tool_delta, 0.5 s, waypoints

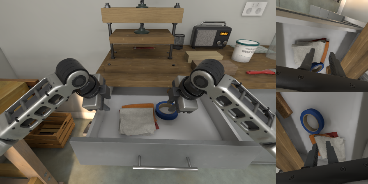R 126 335 391, -20 87 46, 3 47 -88, 21. L -120 333 404, 20 85 49, -3 -50 87, 38. Base. Head 0 35. Camera 472, 0 57 82, 100 0 0

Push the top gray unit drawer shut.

R485540451489508507490 L501498452509500503500
